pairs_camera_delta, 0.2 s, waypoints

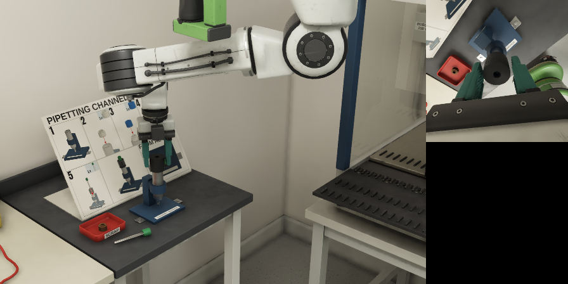R -151 50 1600, 0 92 40, 98 -9 20, 48. Base. Camera 840, 0 -92 -40

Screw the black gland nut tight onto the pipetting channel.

position x=+0 y=+0 z=+0 rotation rx=+0.0 ry=-5.8 rz=-2.5
